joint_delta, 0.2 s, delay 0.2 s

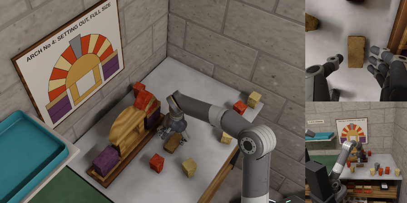R joints 27 29 43 93 -43 78 -32, 616 47 73, 0 0 -100, 86 50 0, 69, tips 0 -47 176, 30 45 178, 0 45 178, -30 45 178. Torso joints 563. Base. Camera -118 476 1376, 59 -25 -77, -40 -92 -1

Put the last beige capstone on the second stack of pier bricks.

R497510494513500474516501t500499500i500500500r500500500 B500500500
